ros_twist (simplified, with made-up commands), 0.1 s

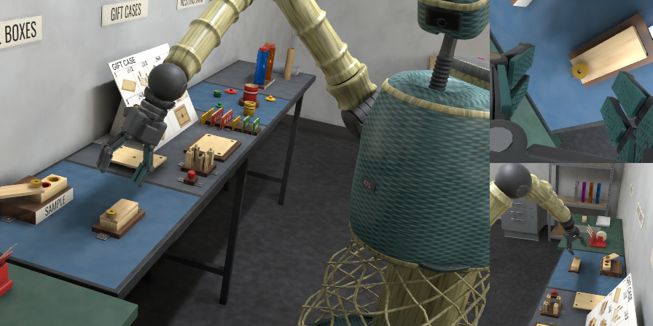R 850 -88 938, 43 8 -90, -90 4 -43, 80. Base. Camera 1142 1047 1485, -43 -81 -39, -90 42 14

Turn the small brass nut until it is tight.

twist: {linear: {x: -0.018, y: -0.017, z: 0.034}, angular: {x: 0.02, y: -0.28, z: 0.14}}
gripper: {position: 0.080}
cmd_vel: {linear: {x: 0.000, y: 0.000}, angular: {z: 0.00}}
